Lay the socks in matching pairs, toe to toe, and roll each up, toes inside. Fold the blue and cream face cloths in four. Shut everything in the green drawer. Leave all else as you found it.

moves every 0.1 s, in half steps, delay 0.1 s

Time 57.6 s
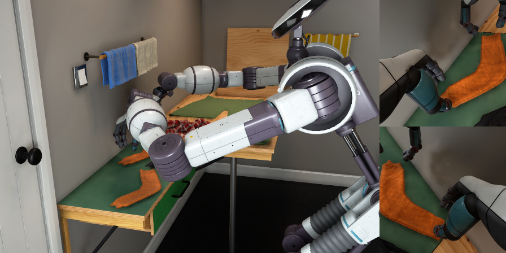C518 R441657732500600501402500479050t521523653i530593655m506593654e575606768 L429659674500600500573500432050t521477653i530407654m506407654e482622547

L500500500
hold
hold
R500518500 L500518500
R500534500e498506499 L500534500
R500542500 L500542500
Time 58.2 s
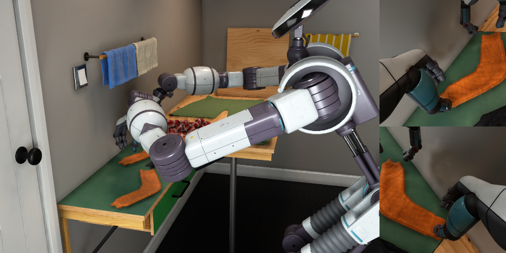C518 R441660732500600501402500479050t521523653i530593655m506593654e575606767 L429661674500600500573500432050t521477653i530407654m506407654e482622547

R500538500 L498538499
R499536498 L499538498
R502534499 L500534500
R502528499 L500526500e504506499
R500518500 L500518500
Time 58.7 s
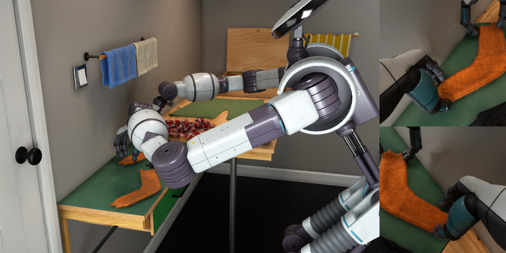C518 R441670732500600501402500479050t521523653i530593655m506593654e575610767 L429672674500600500573500432050t521477653i530407654m506407654e484628547

R500510500 L500510500
hold
hold
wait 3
R500498500 L502498499
hold
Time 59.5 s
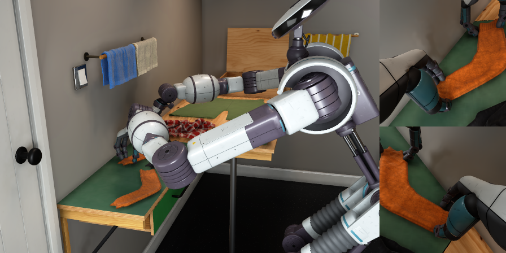C518 R441672732500600501402500479050t521523653i530593655m506593654e575610766 L429673674500600500573500432050t521477653i530407654m506407654e484628547

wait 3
R500502500 L500502500
R500506500 L500506500
R500508500 L500508500
R500506500 L500506500
R502508501i500501500 L500506500
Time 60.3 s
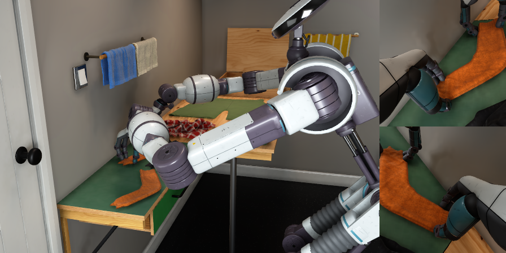C518 R441672732500600501402500479049t521523653i530592654m506593654e575611766 L429674674500600500573500432050t521477653i530407654m506407654e485629547

L500508500
R500508500499500498500 L500510500
hold
Rt500499500
Lm499499500
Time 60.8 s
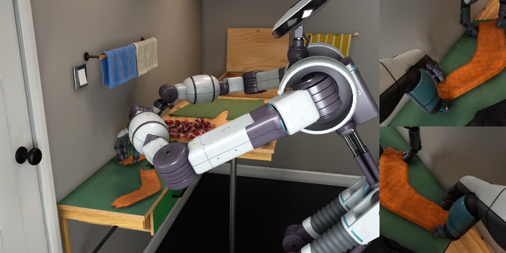C518 R441672732500600500402500479050t521523653i529593654m506593654e575611766 L429674674500600500573500432050t521478653i530407654m505407654e485629547

L498508501
R500510500
hold
Ri501500500 Li501499501m500500501
Ri501500501 Lt501499501
hold
Rt500501500m500499500 Lt500498500i500502500m500502500
R500510500t500505500i500496500m500496500 Lt500495500i500506500m500505500
Ri500494499 L500510500t500494500i500507500m500506500
Rm500496500 Li500507500m500506500
R500508500t500504500i500494500m500496500 Lt500494500i500507500m500506500
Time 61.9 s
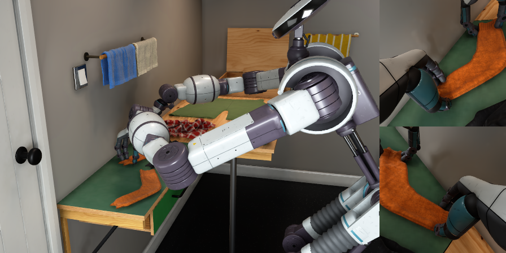C518 R441672732499600500402499479044t521526653i530591655m506590654e576611766 L429674674500600500573500432043t521475654i530412655m505412655e485629547

R500508500m500496500 L498508501t500493499i500507499m500506499
Rt500504500i500496500m500496500 Lt500493499i500507499m500506499
Rt500504500i500494500m500496500 Lt500493500i500506500m500505500
Rt500504500m500496500 Lt500495500m500504500
Rt500504500i500494500m500496500 Lt500494500i500504500m500504500
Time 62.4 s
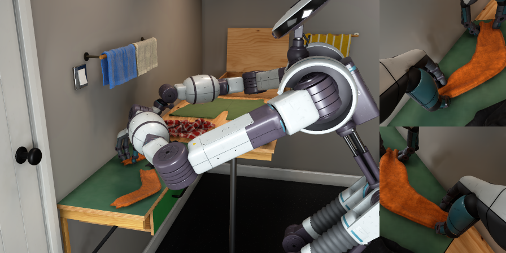C518 R441672732500600500402500479033t521531653i530586655m506584654e575611766 L429674674500600500573500432027t521469654i530422655m505420654e485629547

R501510502t500504500i500493499m500496500 L498510501t500493500i500506500m500505500
Rt500504500i500493499m500496500 Lt500493499i500506499m500505500
Rt500504500i500493499m500496500 Lt500492499i500506500m500505500
Rt500504500i500495500m500496500 Lt500492499i500506500m500505500
Rt500504500i500496500m500496500 L498508501m500505500
